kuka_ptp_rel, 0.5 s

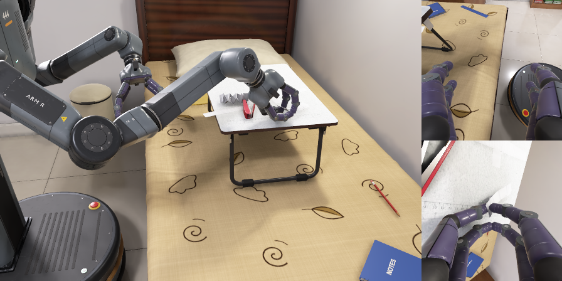R joints 48 19 -47 80 30 -61 22, 888 -66 779, 67 24 -70, 66 24 71, 0, tips 22 -11 174, 22 5 171, -22 6 172, -22 -6 171. L joints -19 21 0 141 63 -90 37, 436 93 725, 14 -74 -66, -99 -14 -4, 151, tips 22 88 176, 22 -88 176, -22 -88 176, -22 88 176. Torso joints 473. Camera 490 -1050 1321, 13 83 -54, 99 -16 0

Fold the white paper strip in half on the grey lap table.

R: PTP_REL {A1 1.38, A2 -0.69, A3 -0.06, A4 -1.43, A5 1.51, A6 -1.98, A7 -0.80}
R: GRIP(64.3)
R: SET_thumb({thumb_x -0.4, thumb_y -66.7, thumb_z 19.5})
R: SET_index({index_x 0.0, index_y 81.0, index_z 28.4})
R: SET_middle({middle_x 0.0, middle_y 81.1, middle_z 29.3})
R: SET_ring({ring_x 0.0, ring_y -80.8, ring_z 28.8})
